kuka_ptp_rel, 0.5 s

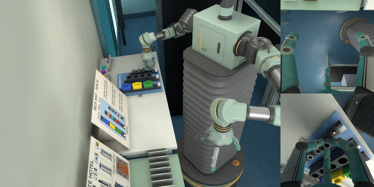R joints -38 42 36 128 99 -129 -25, 178 -486 62, -1 -3 -100, 25 97 -3, 15, tips 0 -17 146, 14 7 146, -13 7 146. L joints 84 65 -75 105 -133 124 -93, 455 382 270, 0 0 -100, 0 -100 0, 142, tips 0 82 147, 71 -41 147, -71 -41 147. Torso joints 510. Base. Camera 962 723 1136, -36 -64 -67, -81 57 -11

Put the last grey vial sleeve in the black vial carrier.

R: PTP_REL {A1 0.72, A2 -0.94, A3 -0.19, A4 -0.32, A5 -0.43, A6 -0.71, A7 -0.45}
R: GRIP(0.6)
R: SET_thumb({thumb_x 0.0, thumb_y -1.3, thumb_z 0.8})
R: SET_index({index_x 2.3, index_y 1.7, index_z 2.6})
R: SET_middle({middle_x -2.4, middle_y 2.5, middle_z 1.8})
L: PTP_REL {A1 0.05, A2 0.00, A3 -0.01, A4 0.00, A5 0.00, A6 0.05, A7 -0.02}
